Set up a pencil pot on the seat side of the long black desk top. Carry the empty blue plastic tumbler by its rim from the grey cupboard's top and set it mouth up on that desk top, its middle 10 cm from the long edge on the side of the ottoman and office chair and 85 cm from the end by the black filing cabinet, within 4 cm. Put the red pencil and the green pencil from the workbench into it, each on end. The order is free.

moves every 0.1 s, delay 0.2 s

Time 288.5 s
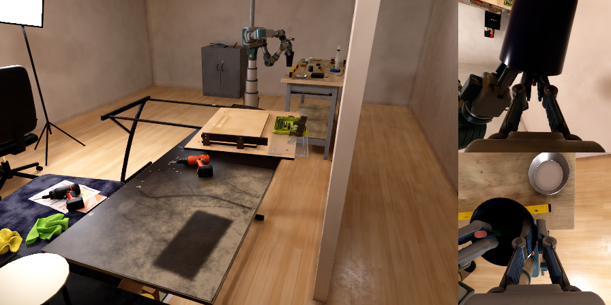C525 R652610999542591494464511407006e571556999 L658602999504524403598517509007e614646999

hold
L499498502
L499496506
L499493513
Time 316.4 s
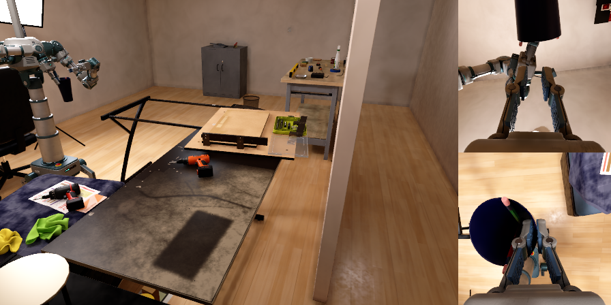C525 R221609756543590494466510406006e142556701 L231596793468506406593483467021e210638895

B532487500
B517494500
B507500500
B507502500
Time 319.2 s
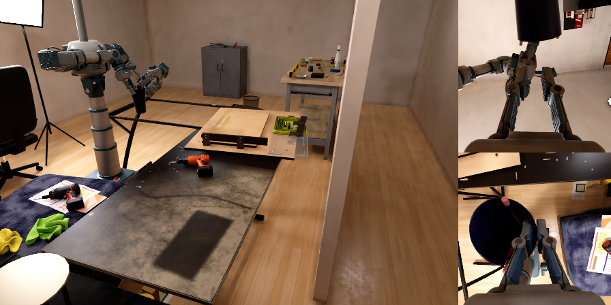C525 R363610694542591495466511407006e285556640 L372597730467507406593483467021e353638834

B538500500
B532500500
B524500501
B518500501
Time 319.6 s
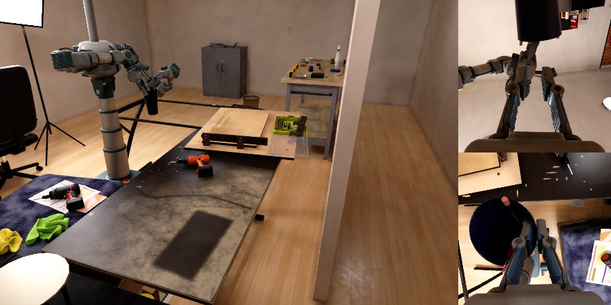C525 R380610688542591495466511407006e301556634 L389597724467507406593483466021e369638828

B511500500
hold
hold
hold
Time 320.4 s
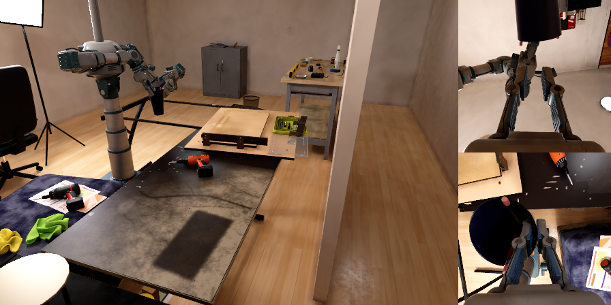C525 R386610686542590495466511407006e306556632 L395597722467507406593483467021e374638826

R504507495
R510516489
R517523483
R522530478
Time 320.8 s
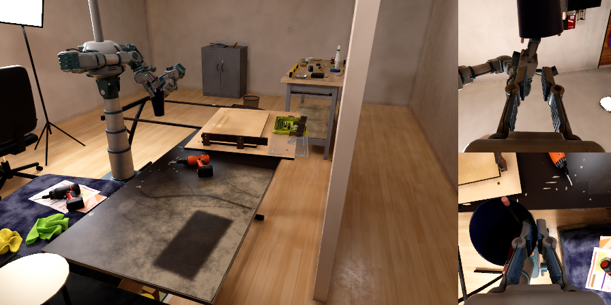C525 R388613684542591495466511407006e306558632 L395597722467507406593483467021e374638826

R524535475
R525536474
R525537473
R525537473e514514505
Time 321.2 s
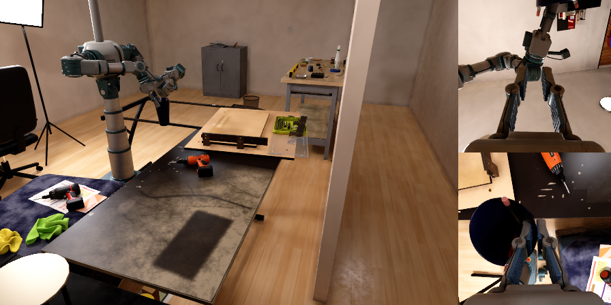C525 R397628673542591496466511407006e309566632 L395597722467507406593483467021e374638826

R525537474
R523537477
R520538480
R514538485
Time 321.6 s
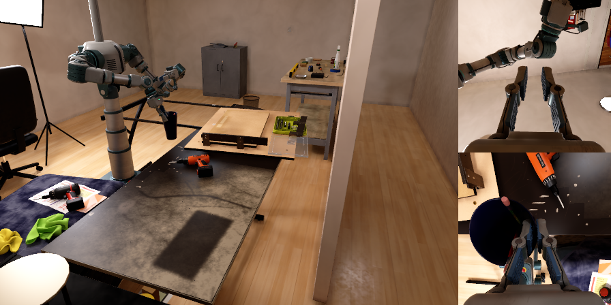C525 R409645661542591496466511407006e316572634 L395597722467507406593483467021e374638827

R509537491
R504532497
R500526500
R499518502
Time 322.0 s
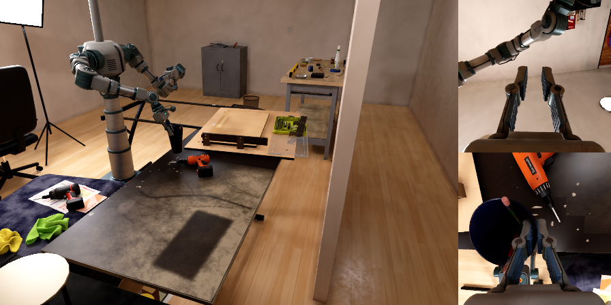C525 R414662655542591495466511406006e321581637 L395597722467507406593483467021e374638827

R499511502
R499505501
R499502502
hold
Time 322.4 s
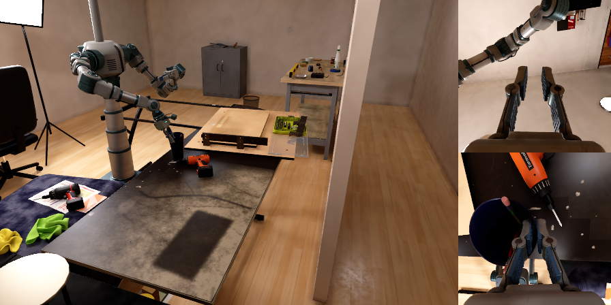C525 R414669655542590495466511407006e322584638 L395597722467507406593483467021e374638827

R499502502
hold
hold
R499502502500500500522
hold
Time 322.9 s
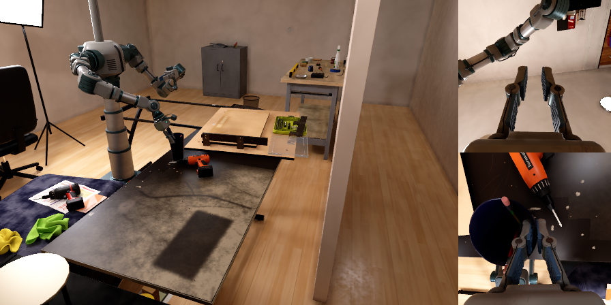C525 R414670655542590495466511406006e322584639 L395597722467507406593483467021e374638826

hold
hold
hold
R499497501
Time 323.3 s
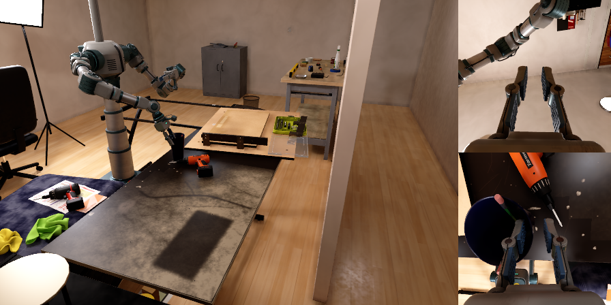C525 R414671655542590495466511407028e322584639 L395597722467507406593483467021e374638826

R498495501
R496491501
R492483502
R488474502
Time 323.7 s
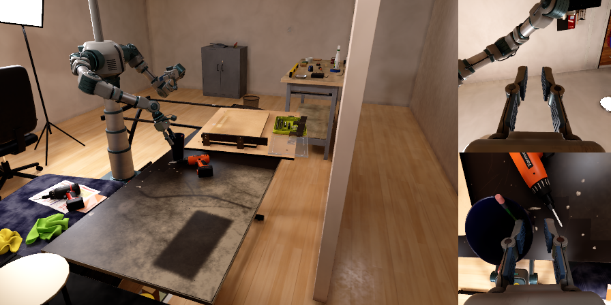C525 R414670655542590495466511407028e322584638 L395597722467507406593483467021e374638826

R484467503e487481491
R480464504
R478463505
R475463506
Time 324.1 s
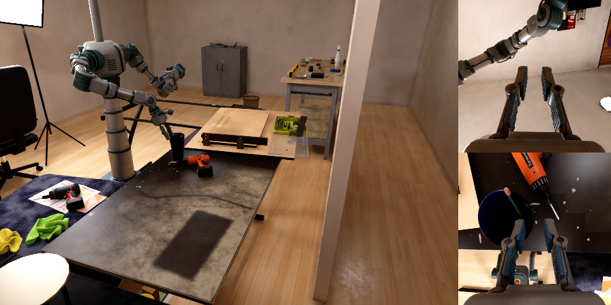C525 R409659656543590495466511406028e314576634 L395597722467507406593483467021e374638826

R477469505
R484479504
R491488503
R496494502
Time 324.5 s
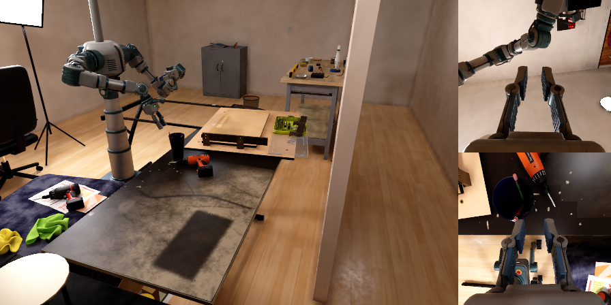C525 R399645657543590495466511407028e304571630 L395596722467507406593483467021e374638826

hold
hold
hold
hold
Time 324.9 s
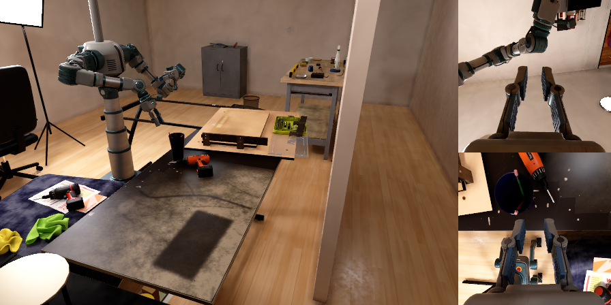C525 R398643658543590495466511407028e303571630 L395597722467507406593483467021e374638826

hold
hold
hold
hold
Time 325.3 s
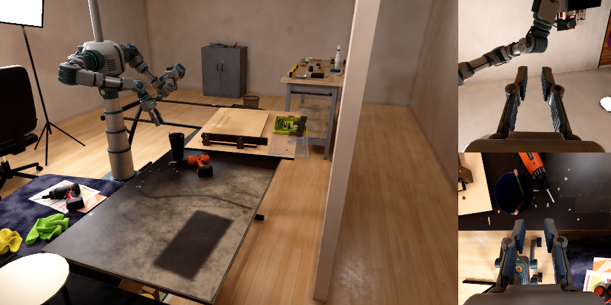C525 R398643658542590495466511407028e304571630 L395597722467507406593483467021e374638826

hold
hold
hold
hold
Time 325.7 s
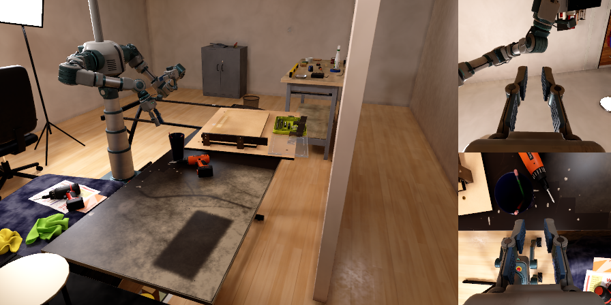C525 R398643658542590495466511407028e304571630 L395597722467507406593483467021e374638826

done
